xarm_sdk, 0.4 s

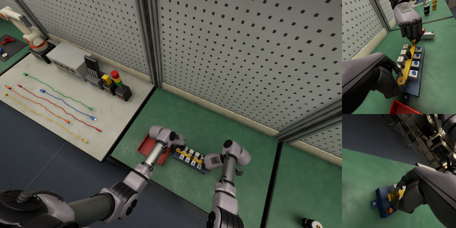R 419 -95 906, 8 13 -99, -67 74 4, 10, tips 14 28 124, 22 62 125, 5 43 72, -11 40 64, -27 38 58. L 420 91 904, -20 -11 -97, -65 76 5, 9, tips 15 -29 124, 22 -63 125, 5 -43 71, -11 -40 63, -27 -37 57. Base. Camera 215 29 1806, 39 21 -90, 47 -88 0
right.set_servo_cartesian([419.2, -95.3, 905.7, 177.8, 8.3, -138.0])
right.set_gripper_position(89)
right.move_thumb(13.7, 27.7, 123.6)
right.move_index(21.8, 62.2, 124.9)
right.move_middle(5.0, 43.3, 72.2)
right.move_ring(-11.3, 40.1, 64.2)
right.move_little(-27.1, 37.8, 57.9)
left.set_servo_cartesian([419.8, 91.0, 904.0, 177.2, -12.6, -139.0])
left.set_gripper_position(81)
left.move_thumb(14.5, -29.3, 123.9)
left.move_index(21.9, -63.4, 124.5)
left.move_middle(5.0, -43.3, 71.1)
left.move_ring(-11.4, -40.2, 62.8)
left.move_little(-27.1, -37.5, 57.2)
base.move(0.0, 0.0, 0.0)

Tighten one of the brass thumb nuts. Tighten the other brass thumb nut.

right.set_servo_cartesian([421.6, -96.8, 905.4, 180.7, -4.1, -187.5])
right.set_gripper_position(0)
right.move_thumb(17.5, 41.8, 120.5)
right.move_index(20.8, 48.8, 120.8)
right.move_middle(5.0, 43.3, 68.2)
right.move_ring(-11.4, 40.1, 60.2)
right.move_little(-27.1, 37.8, 54.3)
left.set_servo_cartesian([420.3, 86.6, 905.2, 180.7, 0.0, -189.1])
left.set_gripper_position(0)
left.move_thumb(16.6, -43.8, 119.6)
left.move_index(21.2, -51.0, 120.3)
left.move_middle(5.0, -43.4, 66.0)
left.move_ring(-11.4, -41.2, 57.9)
left.move_little(-27.1, -37.5, 54.3)
base.move(0.0, -0.1, 0.0)
